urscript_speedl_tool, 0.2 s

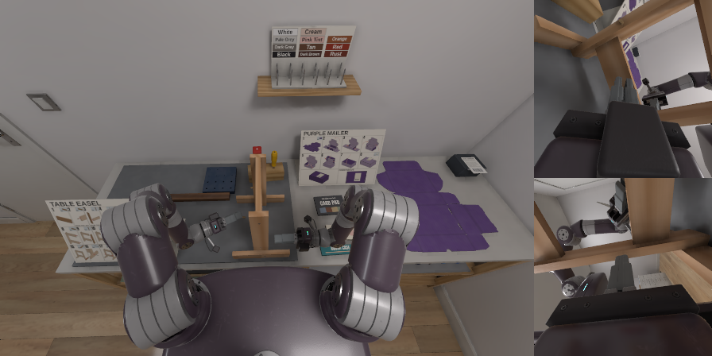R 40 760 282, -100 0 -3, 0 100 0, 0. L -120 783 392, 86 13 50, 38 -80 -46, 6. Base. Head -1 53. Camera 926, 0 80 60, 100 0 0

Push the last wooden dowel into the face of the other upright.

speedl(in_tool([0.000, 0.000, 0.000, 0.00, 0.00, 0.00]), a=5) # right
rq_move(255) # right
speedl(in_tool([-0.143, 0.138, -0.133, -0.70, 0.37, -0.30]), a=5) # left
rq_move(254) # left
set_base([0.000, 0.000, 0.00])
set_head([0.00, 0.00])
